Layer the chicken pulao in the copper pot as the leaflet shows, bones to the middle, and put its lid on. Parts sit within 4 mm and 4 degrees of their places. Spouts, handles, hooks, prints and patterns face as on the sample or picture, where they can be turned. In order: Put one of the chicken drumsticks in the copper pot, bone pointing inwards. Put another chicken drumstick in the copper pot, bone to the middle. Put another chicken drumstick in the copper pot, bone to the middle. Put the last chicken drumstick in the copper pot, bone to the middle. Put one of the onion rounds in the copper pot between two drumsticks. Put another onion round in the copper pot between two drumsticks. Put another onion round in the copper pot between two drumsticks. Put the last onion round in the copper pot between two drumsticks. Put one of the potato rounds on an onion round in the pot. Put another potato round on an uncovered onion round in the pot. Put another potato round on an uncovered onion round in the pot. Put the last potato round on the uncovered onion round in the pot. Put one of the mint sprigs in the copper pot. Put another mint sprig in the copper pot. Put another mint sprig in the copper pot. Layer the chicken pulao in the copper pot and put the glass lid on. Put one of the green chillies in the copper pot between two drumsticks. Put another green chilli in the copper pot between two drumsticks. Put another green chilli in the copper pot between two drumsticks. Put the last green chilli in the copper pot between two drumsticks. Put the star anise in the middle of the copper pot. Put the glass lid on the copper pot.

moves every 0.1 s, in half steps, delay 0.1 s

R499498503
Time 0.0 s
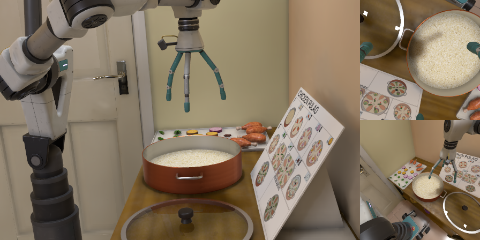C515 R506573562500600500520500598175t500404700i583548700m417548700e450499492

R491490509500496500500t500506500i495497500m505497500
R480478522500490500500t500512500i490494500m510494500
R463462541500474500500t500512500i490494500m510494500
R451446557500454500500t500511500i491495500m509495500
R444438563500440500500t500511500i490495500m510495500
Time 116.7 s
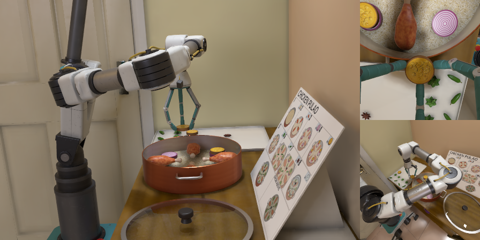C515 R495612629501600500419500558046t500467699i527516700m480512700e473547541

R466490368498572501500e383514393
R465494366498572501500e373518399
R465496366498572501500e366524407
R465500366500568500500e358532417
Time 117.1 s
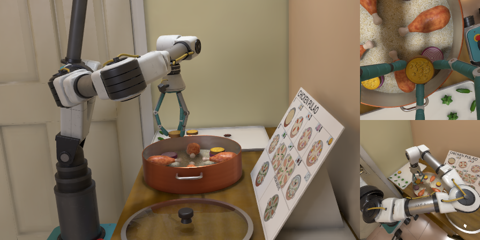C515 R489611606501600500451500587046t500467699i527516700m480512700e452549523

R466502368498562501500
R469508378498548501500
R472512392498536501500i492496498m506495498
R478516416498520501500
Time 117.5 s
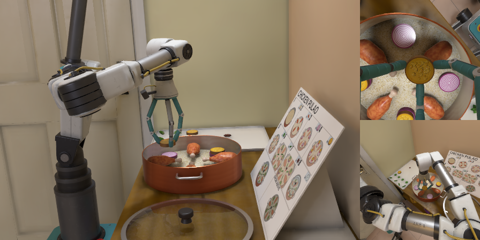C515 R484612583500600500484500599046t500467699i527516700m480512700e429556512

R482516439498512501500
R489516465
R495512482
R497506495
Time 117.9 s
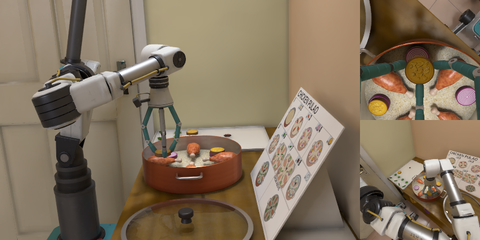C515 R481615572500600500492500600046t500467699i527516699m479511700e420559510

hold
hold
R499498503499500498500
Ri493496499m507497498
hold
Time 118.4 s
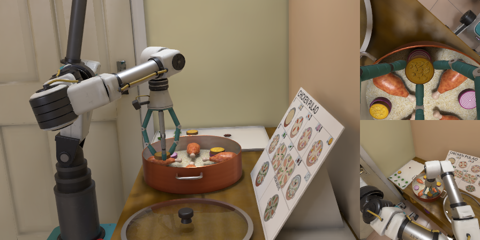C515 R481616572500600500492500600046t500467699i527516699m479511700e420559510

R499500503
R499510503500498500500
R499524503
R499540503500496500500
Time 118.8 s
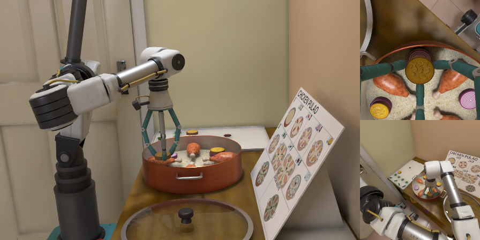C515 R481617572500600499491501600046t500467699i527516700m480512700e420560510

R500550504
R499548503
R499540503
R499526503
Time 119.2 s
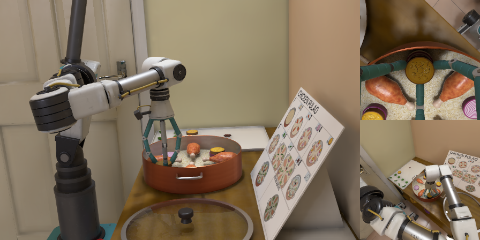C515 R481625572500600499490501599046t500467699i527516700m480512700e419561510

R499516503
hold
hold
hold
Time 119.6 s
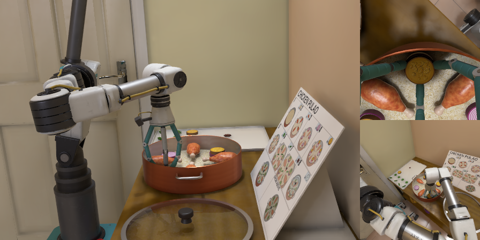C515 R482628572500600500490500599046t500467699i527516700m480512700e419562510

Rt500504499i495496498m505497498
R498496501t500501500i498499500m502499500
R498494501t500499500i500501500m499500500
R498492501t500499500i501501500m499501500
R499484503t500498500i502501500m498501500
R500474504t500498500i502501500m498501500
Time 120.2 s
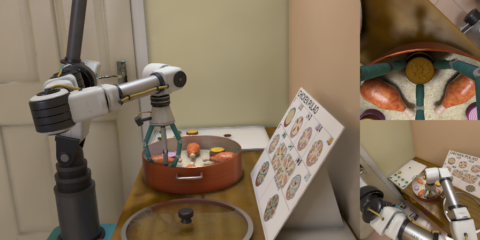C515 R482627572500600500490500599050t500466699i529518700m478513700e419562510

R516464512t500497500i502501500m496502500
R536460519t500499500m492505500
R566462532t500501500i501500500m493504500e571472516
R589468540499498498500t500501500e589472524
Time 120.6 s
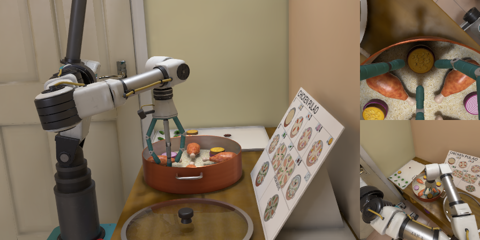C515 R487622574500600500490500599058t500464699i530518700m470517700e426559511

R602474548e600474531
R609480552500498496500e603476541
R609486552
R608488550500498496500
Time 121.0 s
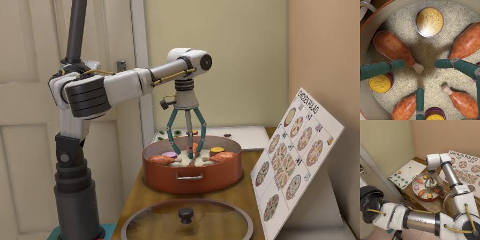C515 R506618582501600500489501599058t500464699i531518700m469518700e444554518

R599492546500498496500
R590496542
R571500534
R554504527
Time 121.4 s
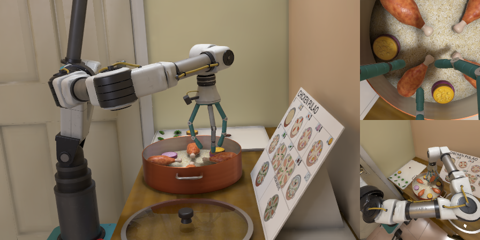C515 R522618589502600500488501599058t500464699i531518700m469518700e458553526

R533504518
R517504511501500497500
hold
hold
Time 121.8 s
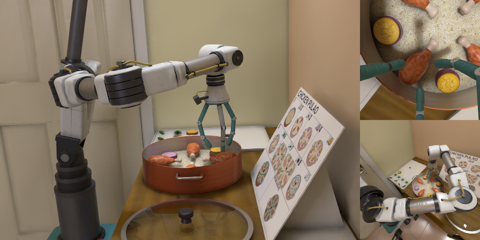C515 R527619592503600500488500599058t500464699i531518700m469518700e462553529

R498500501
hold
hold
R498506501500498500500t500497501i502501500m498501500
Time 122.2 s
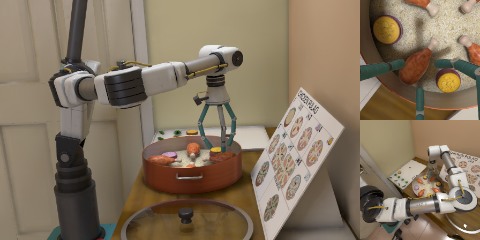C515 R527619592504600500488500599058t500464699i531518700m469518700e462553529

R497514502500496500500
R497524502500494500500t500498500
R497530504499492498500i501500500
R497534504
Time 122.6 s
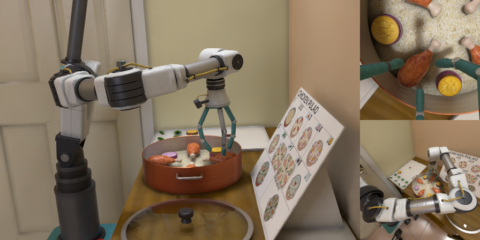C515 R527623592504600500485500599063t500462700i532519700m468519700e462555528

R499536503
R498528501e499508498
R498518501
R498506501
